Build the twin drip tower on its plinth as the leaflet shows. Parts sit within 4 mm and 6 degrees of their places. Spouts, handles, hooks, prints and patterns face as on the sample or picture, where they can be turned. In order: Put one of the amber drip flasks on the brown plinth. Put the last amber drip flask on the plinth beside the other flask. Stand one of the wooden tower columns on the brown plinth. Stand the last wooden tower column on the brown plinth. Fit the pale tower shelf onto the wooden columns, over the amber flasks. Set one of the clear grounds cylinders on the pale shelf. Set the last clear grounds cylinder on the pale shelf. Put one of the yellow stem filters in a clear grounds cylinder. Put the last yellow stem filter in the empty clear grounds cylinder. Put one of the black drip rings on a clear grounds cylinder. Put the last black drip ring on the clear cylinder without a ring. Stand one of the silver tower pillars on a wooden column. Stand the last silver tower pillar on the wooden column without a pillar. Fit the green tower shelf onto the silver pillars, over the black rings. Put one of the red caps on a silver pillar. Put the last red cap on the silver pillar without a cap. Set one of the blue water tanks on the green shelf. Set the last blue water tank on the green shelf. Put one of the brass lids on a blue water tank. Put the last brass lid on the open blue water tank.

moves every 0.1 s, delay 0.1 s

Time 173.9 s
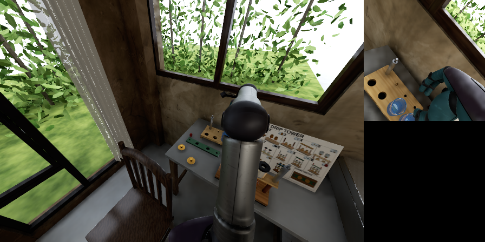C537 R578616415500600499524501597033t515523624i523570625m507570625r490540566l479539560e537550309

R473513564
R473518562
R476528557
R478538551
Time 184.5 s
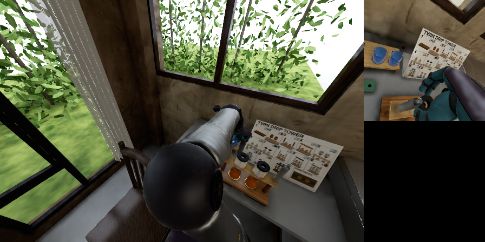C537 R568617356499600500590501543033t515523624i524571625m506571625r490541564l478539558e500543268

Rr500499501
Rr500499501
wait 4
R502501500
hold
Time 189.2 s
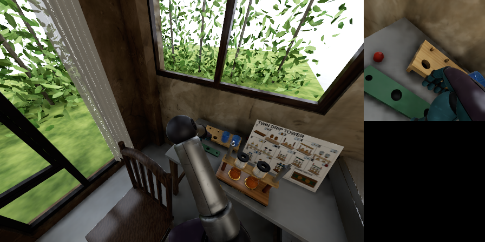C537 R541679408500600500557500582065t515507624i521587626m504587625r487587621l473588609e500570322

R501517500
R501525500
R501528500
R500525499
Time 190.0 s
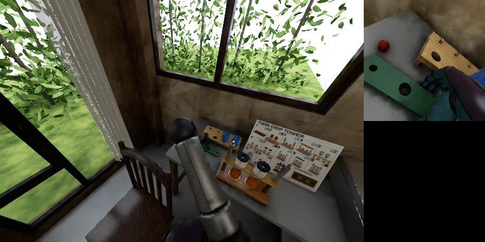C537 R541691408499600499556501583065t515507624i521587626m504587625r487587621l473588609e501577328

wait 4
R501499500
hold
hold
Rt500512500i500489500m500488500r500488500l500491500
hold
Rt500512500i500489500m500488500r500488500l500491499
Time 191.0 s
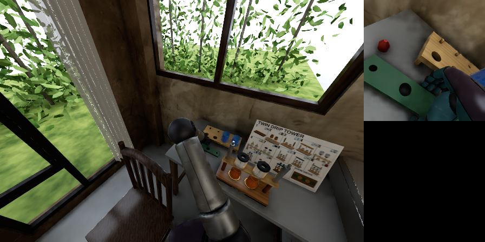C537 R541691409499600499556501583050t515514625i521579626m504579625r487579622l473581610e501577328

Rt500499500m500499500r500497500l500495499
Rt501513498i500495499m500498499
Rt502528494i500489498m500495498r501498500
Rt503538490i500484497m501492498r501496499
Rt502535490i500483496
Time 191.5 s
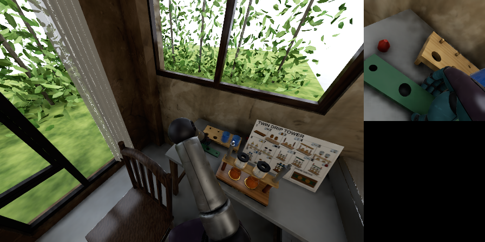C537 R541691409499600499556501583047t516516624i521577626m504578625r487577622l473576609e501577328

R501493499t502536489i499479495m501488497l500497500
R501482499
R502466498l500497500
R504451495t501535489
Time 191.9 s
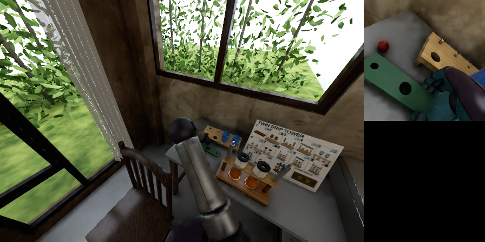C537 R541689408499600500556501583046t516517624i520578625m504578625r488577622l473574609e501576327

R508440491
R512435486
R518434481
R522436477
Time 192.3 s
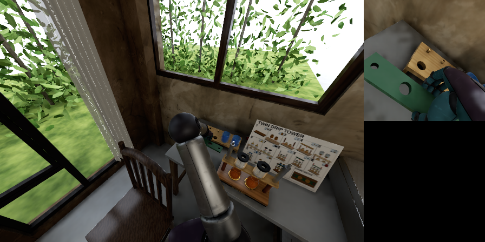C537 R543669406500600500556500583046t516517624i520578625m504578625r488577622l473573609e504561315

R526439473
R529442469
R532446465
R535449463500500500500
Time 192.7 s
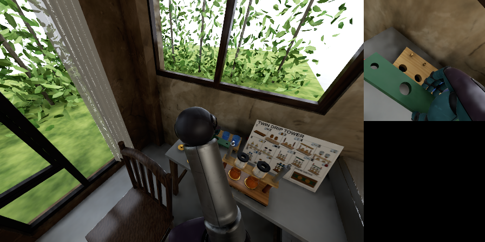C537 R552648397499600500556500583046t516517624i520578625m504578625r488577622l473573609e512548301

R537452461
R539455459t500535489
R540458457
R541460456
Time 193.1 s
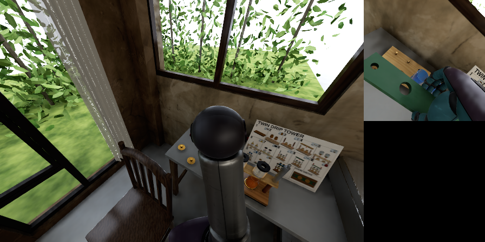C537 R564633384500600500556500583046t516517624i520578625m504578625r488577622l473573609e521540285

R542462455
R542463455
R543464454
R543465454
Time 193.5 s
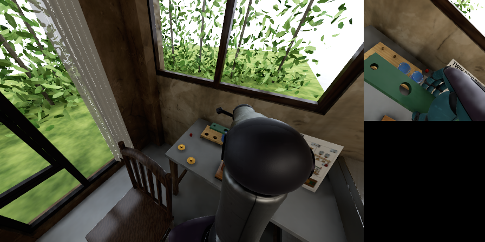C537 R577620370500600500556500583046t516517624i520578625m504578625r488577622l473573609e530536268

R543468454500499500500
R542473455
R537483461
R528495470
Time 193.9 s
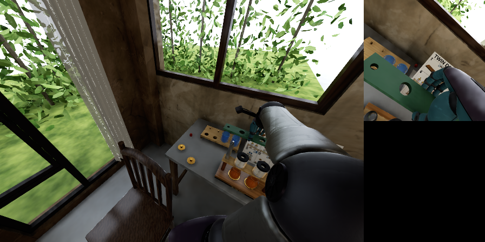C537 R591610355499600500556500583046t516517624i520578625m504578625r488577622l473573609e537536254

R517503481e507501488
hold
hold
hold
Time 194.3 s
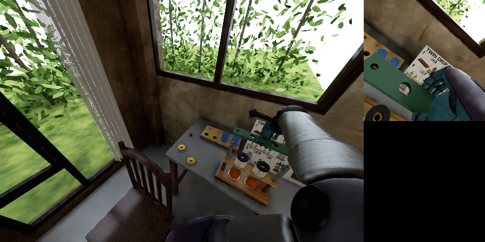C537 R597610348499600500555500583046t516517624i520578625m504578625r488577622l473573609e539537251

R500500500
hold
Rt499535489i501479495r500495499
Re496500502
Re492499505
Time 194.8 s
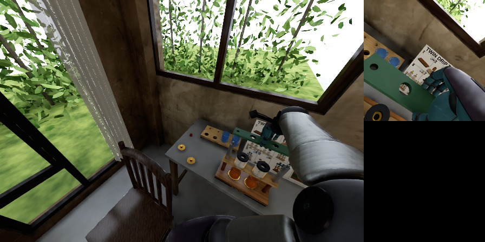C537 R597610348499600500556500583046t514516624i522577625m504578625r488578621l473573609e538537252

Re490499506
Rt502536490i499481496e490499506
hold
Re492499505
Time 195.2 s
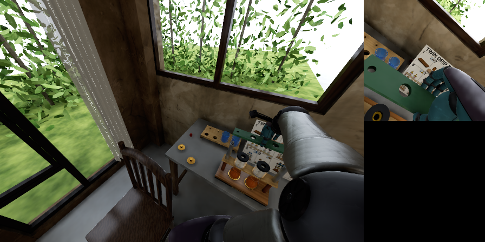C537 R597610348500600500556500583046t513516624i522577625m505578625r488578621l473573609e535536254

Rt504536489
Re493499505
hold
Re494500504
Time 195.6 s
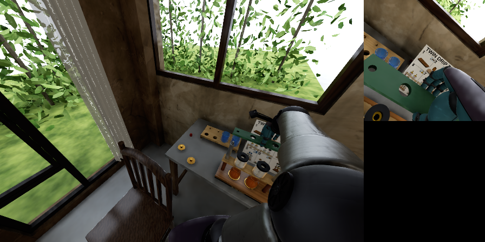C537 R597610348500600500556500583046t514516624i522577625m505577625r488578621l473573609e533536255

hold
hold
R496500493e493500496
R492501487501499500500e490501488
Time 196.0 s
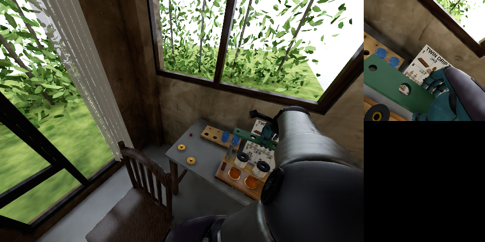C537 R597610348499600500555500583046t515516624i522577625m505577625r488578621l473573609e532536256

R488503479501499501500
R485505477502498501500
R487509480
R490511485501499501500
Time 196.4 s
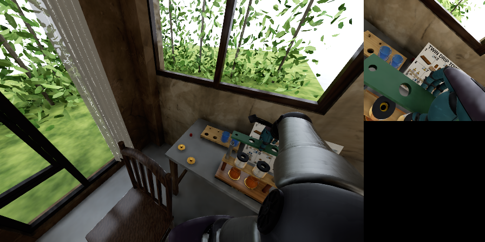C537 R593612342499600502554499584046t515516624i522577625m505577625r488578621l473573609e528537249

R495508491
hold
R499501498t504536489
hold
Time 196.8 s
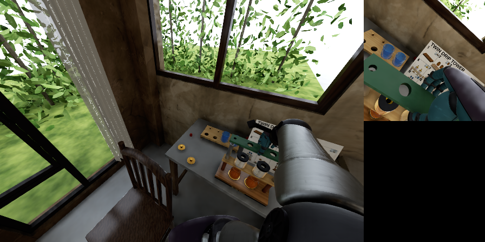C537 R591614339498600502554499584046t515516624i522577625m505577625r488578621l473573609e528538247

R500500500
hold
R501501500
R501502500499500500500
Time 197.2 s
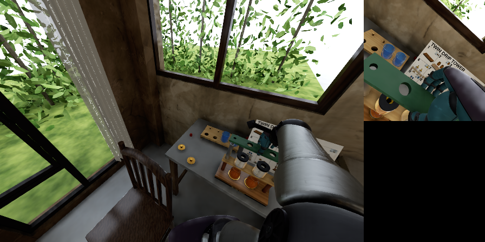C537 R591614339498600502554499584046t516516624i522577625m505577625r488577621l473573609e528538247

R500504500
R500505500499501500500
R500506500
R500506500
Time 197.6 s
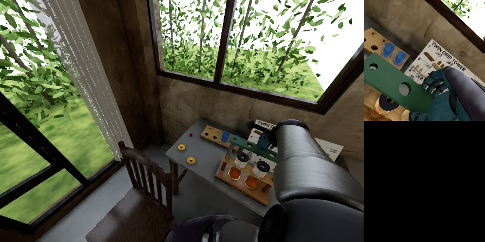C537 R591616339498600501554500584046t516516624i522577625m505577625r488577621l473573609e528537248

R500506501
R500505501
R500505500
R500505500499500499500
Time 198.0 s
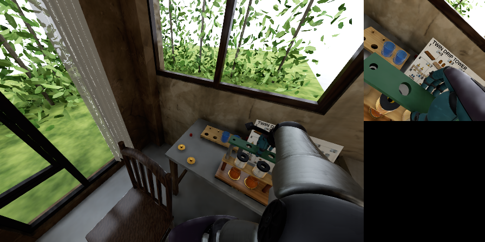C537 R591618340498600501555500584046t516516624i522577625m505577625r488577621l473573609e528537249

R500506500
R499506500499500498500
R499506500499500498500
R500506500
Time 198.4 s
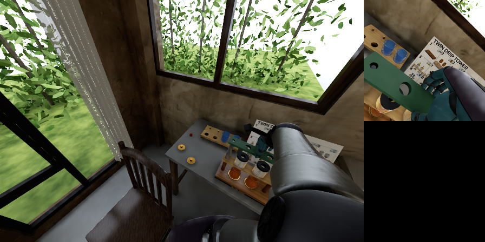C537 R591620340500600500554500584046t516516624i522577625m505577625r487577621l473573609e529537249

R500506500
R500506500t501536490i499480496
hold
R500503499
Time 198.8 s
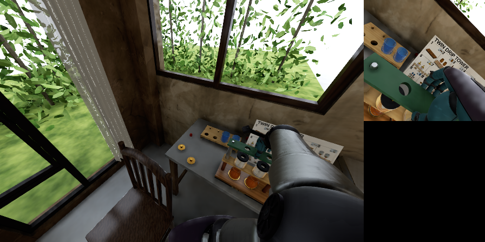C537 R591622340501600499554500584046t516516624i522577625m505577625r487577621l473573609e529537250

R500502499
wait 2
Rt500519497i499490499m500494499r500498500
Rt500500499i500499500m500499500r500499500
R500501500t500498500i500502500m500502500r500502500l500502500
R500500499t500496500i500504500m500504500r500504500l500505500
R500496499t500490500i500511500m500511500r500510500l500514500
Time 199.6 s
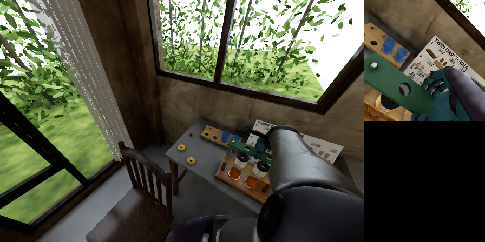C537 R591622340501600499554500584050t516513624i522579626m504579625r487578621l473573609e529537250

R500490499t499490500i500511500m500510500r500510500l500515500
R500486500t499494500i500505500m500505500r500506500
R500484500t499500500
R501488500
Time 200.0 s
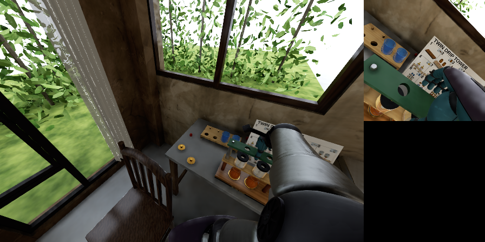C537 R591619340501600499554500584069t515504624i522588626m504588625r487587621l472589609e528537248

hold
Rt500501500
hold
hold
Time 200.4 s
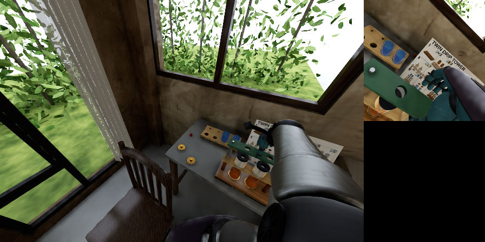C537 R591617340501600499554500584066t515507624i522587626m504587625r487587621l472589609e528537248

hold
hold
R499501500
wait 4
Rt500498500i500502500m500501500r500499500
Rt500492501i501508501m500506501r500485496l501494501
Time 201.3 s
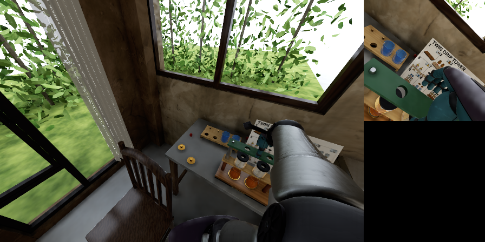C537 R591617340501600499554500584066t515506624i522588626m504587625r487587621l472589609e528537248

Rt500486500i501512500m501513500r501460478l504468497
Rt500484499i502515499m502516500r502457459l507450476
Rt500489498m502514499r503469454l505459456
Ri501507498r502489469l503481455
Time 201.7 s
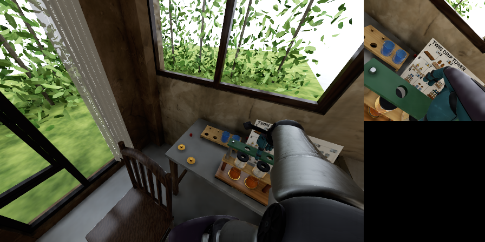C537 R591617340501600499554500584095t515491624i523602625m506601626r489545591l478547598e528537248

Rl500498473
Rt500499500i500501500r500500496l500501490
Rr500500498l500501497
Rr500500498
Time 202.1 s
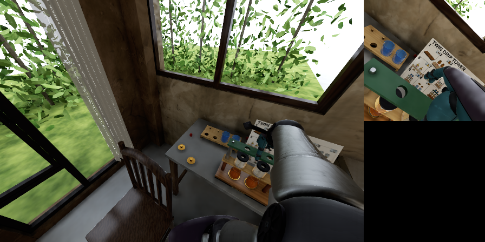C537 R591617340501600499554500584096t515488623i524606624m506607625r490540569l478539561e528537248

R501499501500501500500t500505501i500492501m500494500r500501497
R503493506500503500500t500512501i500488501m500488500
R506487514500506500500t500513501i500487500m500488500
R512485529500511500500t500512500i500488500m500488500r500500499
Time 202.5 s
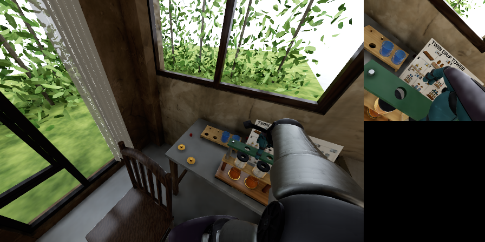C537 R591615342501600499557500582082t515498624i523594625m506596625r490540567l478539560e528537249

R517487542500516500500t500509500i500488500m500488500
R521491552500520500500t500510500i500487500m500488500
R522496557500522500500t500513500i500488500m500488500
R522501557501522500500t500512500i500488500m500488500
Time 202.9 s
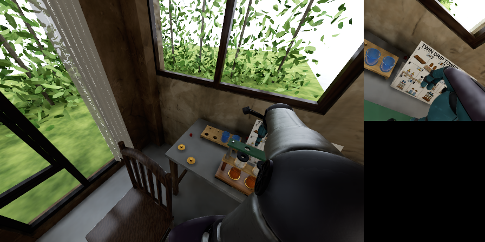C537 R597612354500600499570501571059t515508624i523581625m506584625r490540566l478539560e532536259

R520506554501520500500t500511500i500495500m500489500
R516510541501516500500t500508500i500496500m500495500
R511513528501511499500t500502500m500497500
R506510514t500499500i500499500
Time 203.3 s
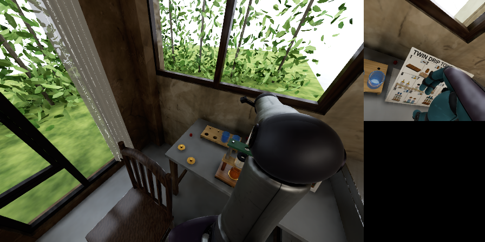C537 R603615372500600499585501553037t515521625i523572625m506573625r490540566l478539560e540538280

Rt500507499i500496500m500495499r500500499l501500499
Rt500501500i501500500m500499500r500500499l501500500
Rt500509498i500496499m500496499l501500499
Rt500498500i500501500m500502500r500500501l500499500
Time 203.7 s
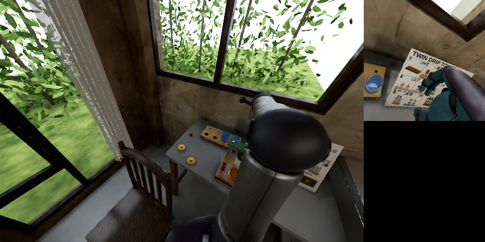C537 R604616374501600500586500552028t515526623i524569625m506569625r490540566l479539559e540539283

Rl500499500
Rl500500501
hold
R500499497
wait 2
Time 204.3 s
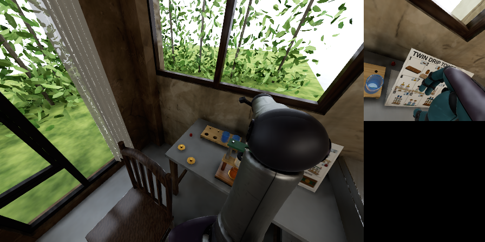C537 R604616373500600500586500552034t515522624i524571625m506572625r490540567l479539560e540539282

Rr500500499l500500499
hold
hold
B503497500
B512489500
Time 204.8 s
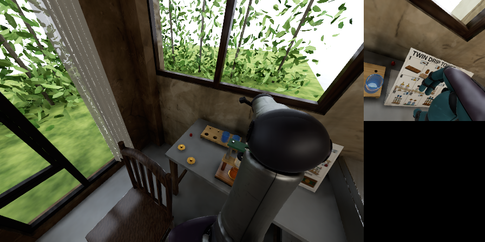C537 R604616373501600500586500552034t515522624i524571625m506572625r490540566l478539559e541539283

B523478500
B533469500
B538465499
B537466499
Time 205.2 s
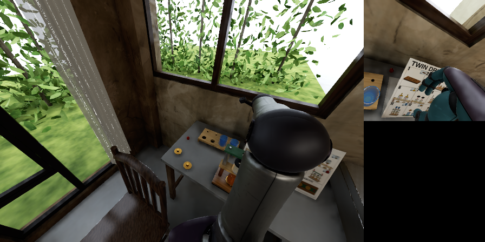C537 R604616373501600500586500552034t515522624i524571625m506572625r490540566l478539559e540539282

B531472500
B521481500
B509492500
hold
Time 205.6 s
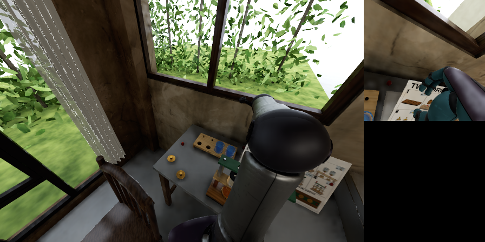C538 R604616373500600499586500552034t515522624i524571625m506572625r490540566l478539559e539539280

hold
hold
hold
hold
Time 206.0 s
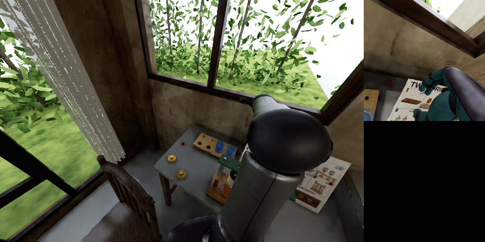C537 R604616373500600500586500552034t515522624i524571625m506572625r490540566l478539559e540539282

hold
hold
R503495506500503500500
R506492516500506500500
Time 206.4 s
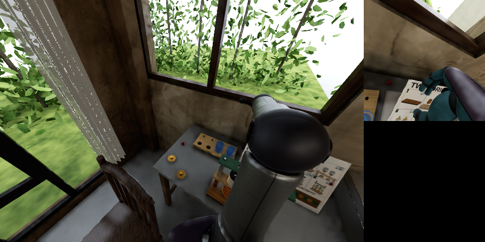C537 R604616374500600500586500551034t515522624i524571625m506572625r490540566l478539559e540539283

R511495531500512500500
R516503544500517500500
R519511553500520500500
R520517556500521500500
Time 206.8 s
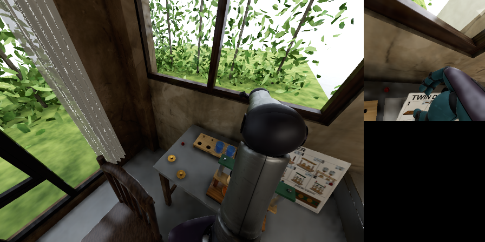C537 R609616386500600499593500536034t515522624i524571625m506572625r490540566l478539559e543544298

R518527551501519500500
R515537542501516500500
R511549531501512500500
R507557522501509500500
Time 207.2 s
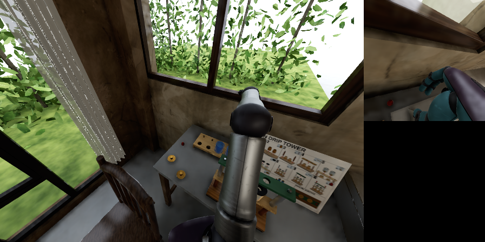C537 R614627402500600499599501517034t515522624i524571625m506572625r490540566l478539559e547557317

R505563515501506500500
R503566510501504499500
R503567506500503499500
R502567504
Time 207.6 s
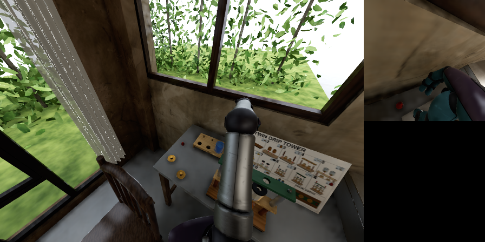C537 R616648406500600500599500511034t515522624i524571625m506572625r490540566l478539559e548567327

R501565502500502500500e505529521
R500560501
R500549500
R500537500
